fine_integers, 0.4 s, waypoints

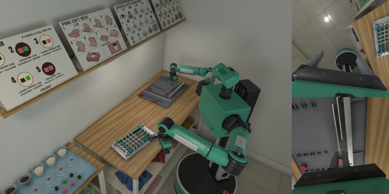R 152 -730 88, 0 1 -100, -70 72 1, 12. L 587 273 320, 0 0 -100, 0 -100 0, 110. Base. Camera 917 1061 1329, -21 -78 -59, -97 25 2
15175,-73021,8841,-11791,29114,119,1204,58719,27305,32018,-31414,-4,38,11000,0,0,0

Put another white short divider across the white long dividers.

13782,-74921,6793,-11184,29322,-3,1204,58718,27310,31990,-31420,-6,24,11000,-3,-7,-1
